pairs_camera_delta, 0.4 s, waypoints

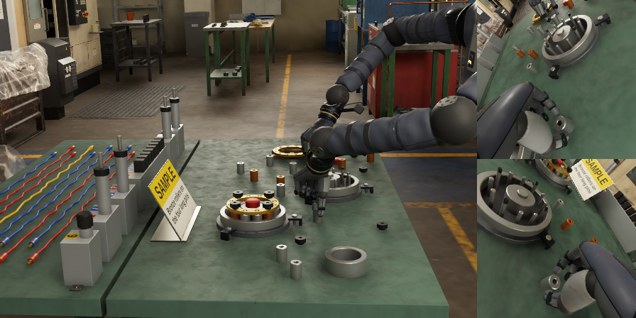R 249 13 1986, 3 96 27, -75 20 -63, 18, tips 15 24 125, 15 70 125, 6 44 74, -10 40 66, -21 40 59. L 196 123 1595, 3 96 26, 19 25 -95, 18, tips 15 -24 124, 15 -69 125, 6 -44 74, -10 -40 66, -21 -39 60. Base. Camera 1435, -3 -96 -27

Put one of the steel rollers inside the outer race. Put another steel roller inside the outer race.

R: position x=+0 y=+2 z=+1 rotation rx=+0.0 ry=+0.0 rz=+0.1 grip=-9 thumb thumb_x=+0 thumb_y=+6 thumb_z=+0 index index_x=+0 index_y=-5 index_z=+0 middle middle_x=+0 middle_y=+0 middle_z=+0 ring ring_x=+0 ring_y=+0 ring_z=+0 little little_x=+0 little_y=+0 little_z=-1 | L: position x=+0 y=+2 z=+0 grip=-7 thumb thumb_x=+0 thumb_y=-5 thumb_z=+0 index index_x=+0 index_y=+4 index_z=+0 middle middle_x=+0 middle_y=+0 middle_z=+0 ring ring_x=+0 ring_y=+0 ring_z=+0 little little_x=+0 little_y=+0 little_z=+0 | base forward=+0 left=+0 turn_left=+0.0
